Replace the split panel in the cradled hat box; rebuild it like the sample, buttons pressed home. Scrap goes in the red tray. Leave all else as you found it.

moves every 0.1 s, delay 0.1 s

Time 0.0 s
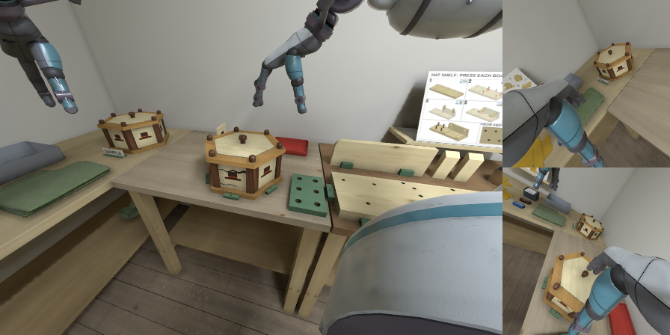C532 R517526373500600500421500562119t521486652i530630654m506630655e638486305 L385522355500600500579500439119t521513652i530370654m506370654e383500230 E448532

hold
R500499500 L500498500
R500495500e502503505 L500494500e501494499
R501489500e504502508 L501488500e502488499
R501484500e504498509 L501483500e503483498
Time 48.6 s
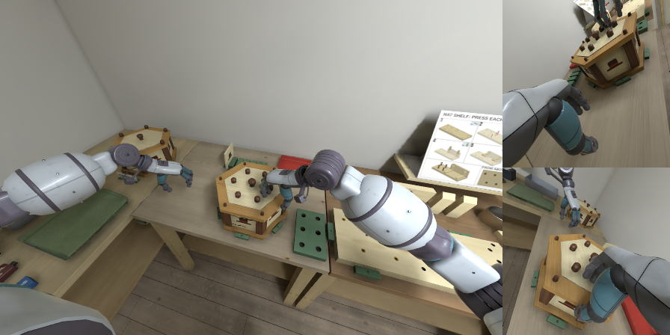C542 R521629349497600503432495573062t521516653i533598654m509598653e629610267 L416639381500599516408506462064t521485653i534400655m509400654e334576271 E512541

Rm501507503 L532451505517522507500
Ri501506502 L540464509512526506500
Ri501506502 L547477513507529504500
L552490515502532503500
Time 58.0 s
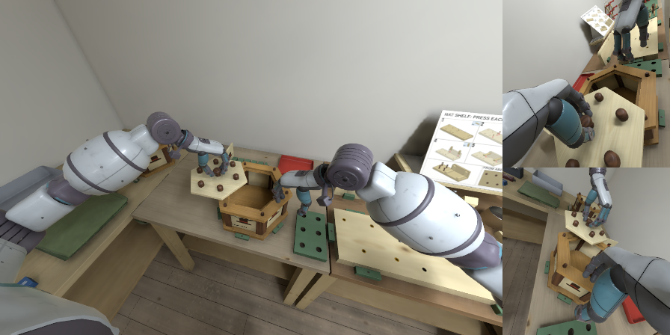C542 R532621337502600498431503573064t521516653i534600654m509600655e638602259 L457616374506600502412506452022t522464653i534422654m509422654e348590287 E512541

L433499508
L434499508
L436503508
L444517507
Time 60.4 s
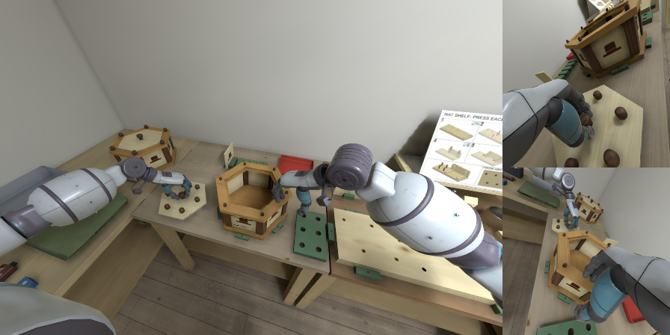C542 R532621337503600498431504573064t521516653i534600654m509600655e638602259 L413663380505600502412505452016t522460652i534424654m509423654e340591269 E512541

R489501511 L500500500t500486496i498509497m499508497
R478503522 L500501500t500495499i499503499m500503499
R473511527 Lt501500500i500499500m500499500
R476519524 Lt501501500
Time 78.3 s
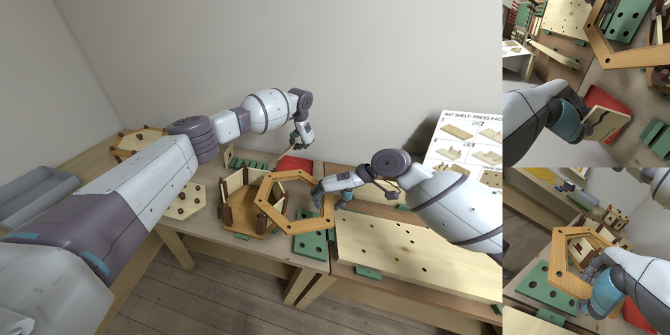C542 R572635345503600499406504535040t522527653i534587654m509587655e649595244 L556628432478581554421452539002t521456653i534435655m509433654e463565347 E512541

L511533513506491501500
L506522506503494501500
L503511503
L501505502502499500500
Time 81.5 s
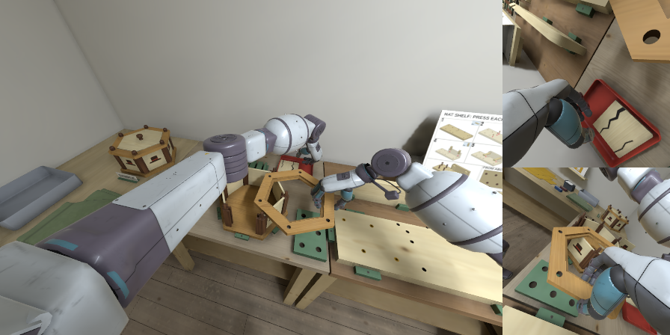C542 R572635346503600499406503535040t522527653i534587654m509587655e649595244 L569640433472577558417451525025t522465653i534420655m509419654e477570342 E512541

L459455508497500494500e443485516
L442475511495500492500e432498513
L434489512495500491500e428506507
L431498512495500490500e430512501
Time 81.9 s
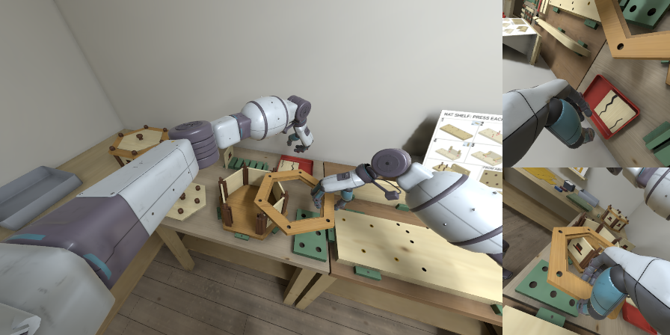C542 R572634345503600499406503535040t522527653i534587654m509587655e649595244 L548628436480582554412460527025t521465653i534420655m509419654e451568348 E512541

L431499512496500490500e434512496
L431499512496500490500e439511493
L431500511495500491500e445511491
L432500512495500491500e450510489
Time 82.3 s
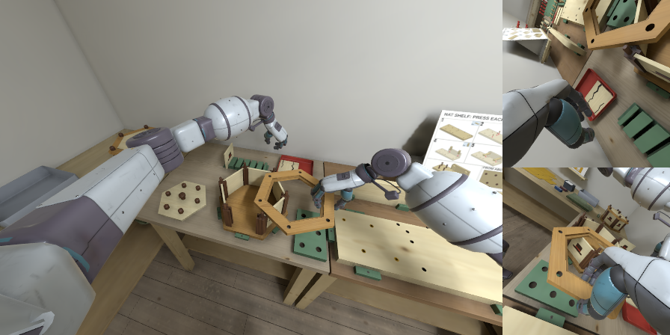C542 R572635346503600499406503535040t522527653i534587654m509587655e649595244 L520627441492587549408475530025t521465653i534420655m509419654e425573346 E512541

L433500512495500490500e455509488
L432499512496499490500e459508487
L432500511496499491500e465507487
L433499511496500491500e471505489
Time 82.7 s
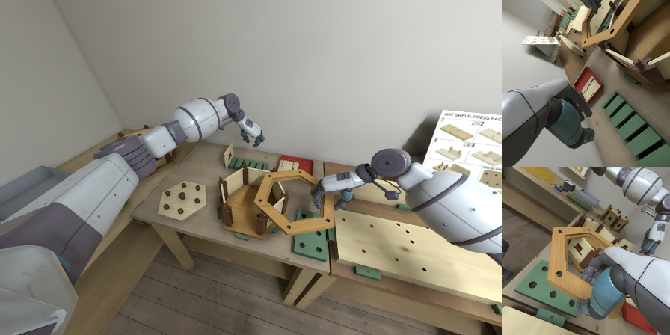C542 R572634346503600499406503535040t522527653i534587654m509587655e649595244 L492627446505590543405490530025t521465653i534420655m509419654e407576340 E512541

L435502511495500491500e477505490
L443508510496500492500e484506493
L454514508497500494500e491506495
L474516505
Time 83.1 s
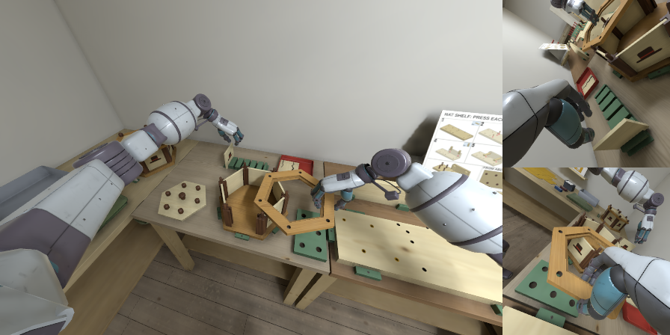C542 R572634346503600499406503535040t522527653i534587654m509587655e649595244 L469630450516591538405504531025t521465653i534420655m509419654e400578337 E512541

L490515502499500499500
L499510500
L500506500
hold
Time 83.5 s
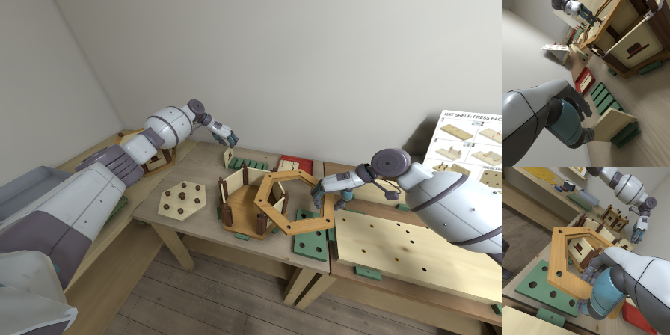C542 R572634346503600499406503535040t522527653i534587654m509587655e649595244 L465634450517591537405505531025t521465653i534420655m509419654e400580336 E512541

hold
hold
L501510500t500499500i500502500m500502500
L501520499501499500500t500496500i500505500m500505500
L500525499i500505500
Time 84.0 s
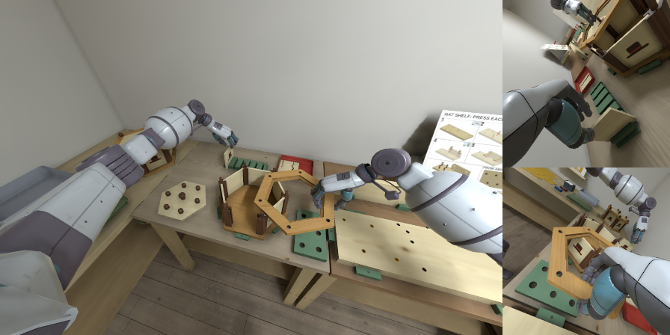C542 R572634346503600499406503535040t522527653i534587654m509587655e649595244 L466637450517591537405505531023t522464653i534421655m509420654e401582336 E512541

L499520499t500496500i500505500m500505500
L500511500t500497500i500505500m500505500
Lt500497500i500505500m500505500
Lt500497500i500505500m500505500
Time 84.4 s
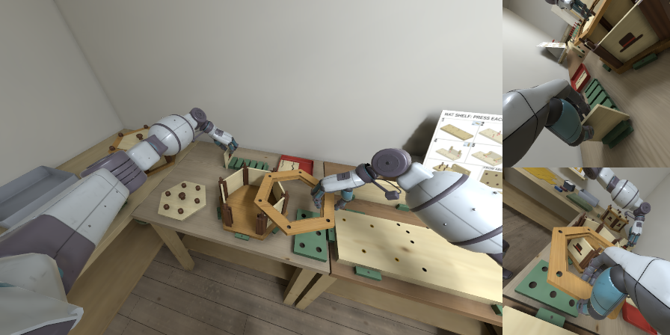C542 R572634346503600499406503535040t522527653i534587654m509587655e649595244 L466644450517591538405505530012t522459653i534427655m509427655e402585335 E512541

Lt500496500i500506500m500505500
Li500506500m500505500
Lt499500500i500502500m500501500
Lt500492498i499503498m500503498
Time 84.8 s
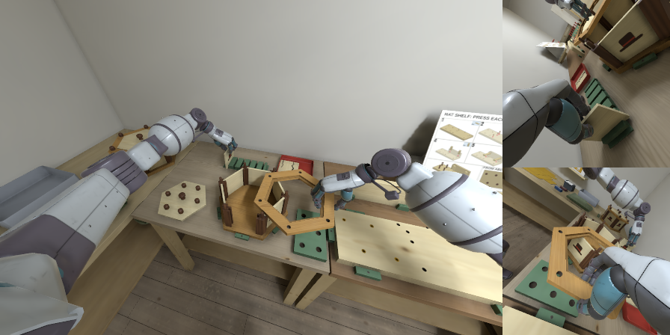C542 R572634346503600499406503535040t522527653i534587654m509587655e649595244 L466644450517591538405505530005t522458653i534432655m509432655e402585335 E512541

L500501500t501484494i498506496m500506496
Lt502478492i498509496m499508495
Lt502480493
Li498511497m499509496
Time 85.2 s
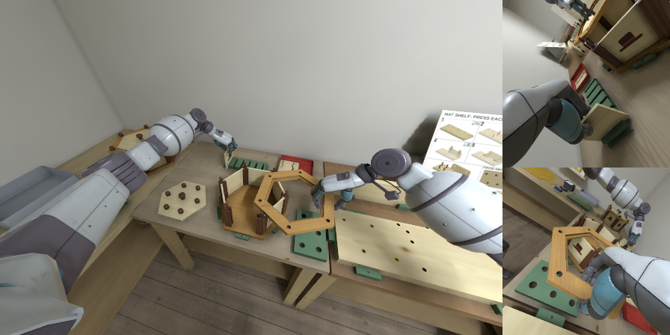C542 R572634346503600499406503535040t522527653i534587654m509587655e649595244 L466644450517591538405505530003t522455652i534432654m509432654e402585335 E512541

L500497500
L500484500
L500467499e490484501
L501451492500503500500e485478501
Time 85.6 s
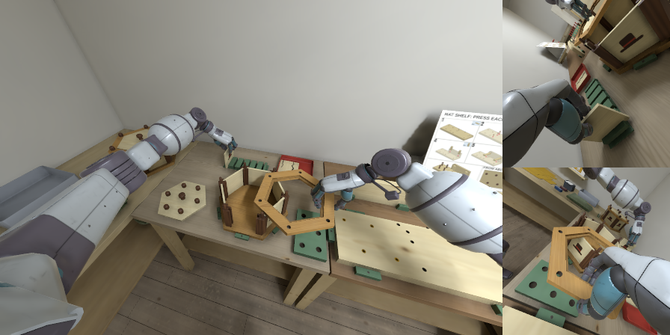C542 R572634345503600499406503535040t522527653i534587654m509587655e649595244 L466640450517591538405505530003t521456653i534433655m509432654e399582335 E512541

L503442484500507500500e483478500
L504441477499509500500e482480499
L505441474499511500500e484479499
L507447465499515500500e484482497
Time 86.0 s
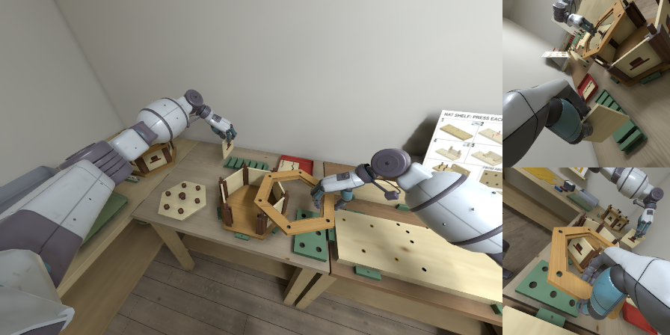C542 R572634346503600499406503535040t522527653i534587654m509587655e649595244 L467616443520591537408504539003t521456653i534433655m509432654e392573335 E512541

L509457455499519500500e485488495
L511476445499523500500e485498492
L512490439499526500500e485503491
L513500436499527500500e488507491
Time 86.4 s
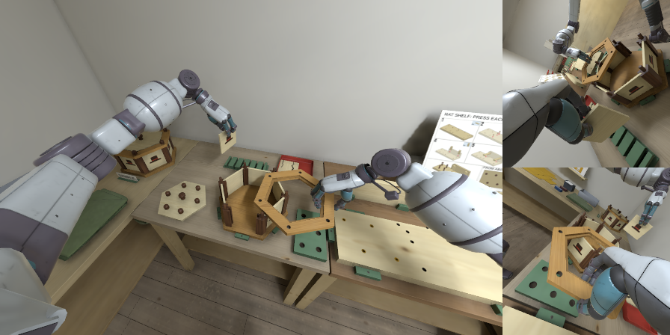C542 R572634346503600499406503535040t522527653i534587654m509587655e649595244 L471601423529591530423504563003t521456653i534433655m509432654e384571332 E512541

L514500436498528500500e491507492
L514499436498528500500e494505494
L514502436498528500500t503480494i497510496e495507496
L515501436498528500500e498507497
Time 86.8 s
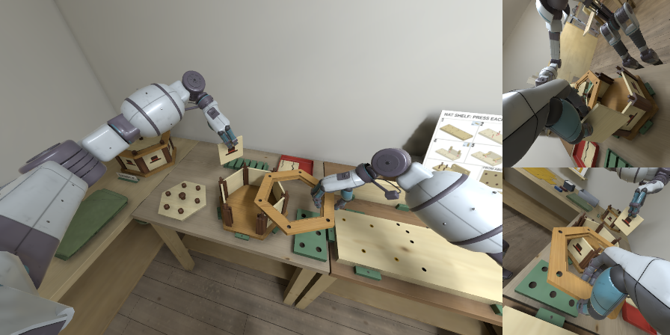C542 R572635346503600499406503535040t522527653i534587654m509587655e649595244 L477601395538591517452503588003t521456653i534433655m509432654e380573328 E512541

L515501436498528500500e501507498
L515500436498527500500e503506499
Rt501527493i499487497m499486495 L515502436498527500500e505507501
L516501435498528500500e508506504
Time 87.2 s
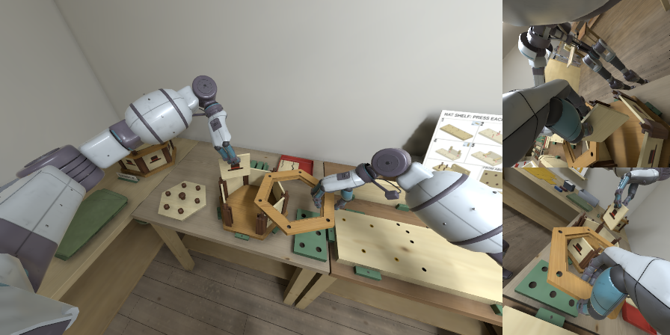C542 R572635346503600499406503535040t522527653i534587654m509587655e649595244 L483601367541591501489504599003t521455653i533433655m509432654e380576327 E512541

L516502438499527500500e507495507
L513508447499523500500e507495506
L510515459498518500500e508503504
L506518476498511500500
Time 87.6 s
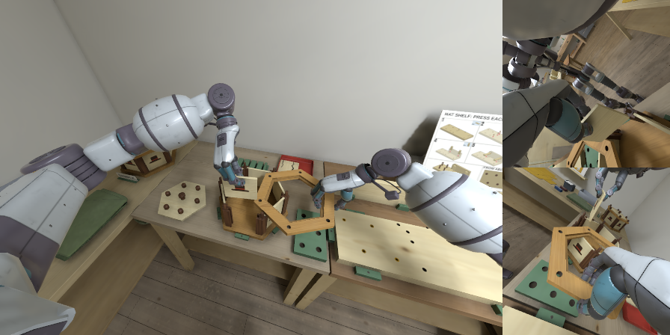C542 R572634346503600499406503535040t522527653i534587654m508587655e649595244 L488603343539591487524504597003t521455653i533433655m509432654e382575329 E512541

L502516492
L500510499
L500506500
hold
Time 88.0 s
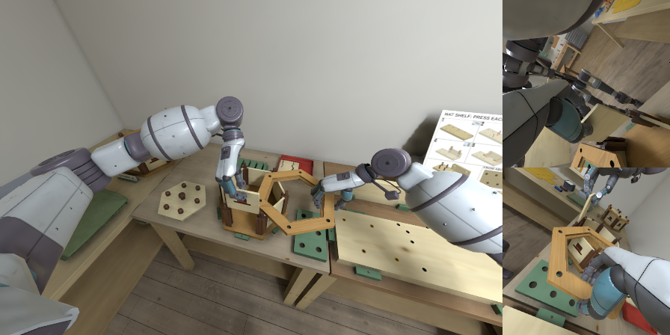C542 R572634346503600499406504535040t522527653i534587654m508587655e649595244 L489609338538591483530505595003t521455653i533433655m509432654e383578328 E512541

hold
hold
L501507501499500501500
L501514501498500502500
